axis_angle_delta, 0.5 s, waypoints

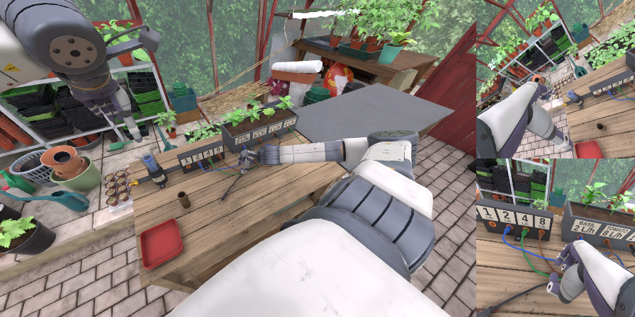R 478 -364 861, 19 37 -91, 89 -45 1, 7, tips 18 31 107, 18 62 108, 6 43 74, -10 40 66, -21 39 60. L 518 -52 1228, 0 0 -100, -100 0 0, 96, tips 15 12 123, 21 -106 124, 4 -106 125, -13 -107 122, -28 -104 102. Base. Camera 111 -50 1452, 52 -43 -74, -63 -77 0

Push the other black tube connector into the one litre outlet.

right position: -2.3 6.9 -0.9; rotation: 0.01 0.02 1.00 33.9; gripper: 0.6; thumb: 0.0 0.0 0.0; index: 0.0 0.0 0.0; middle: 0.0 0.0 0.0; ring: 0.0 0.0 0.0; little: 0.0 0.0 0.0
left position: 0.0 0.0 0.0
base: 0.0 0.0 0.0
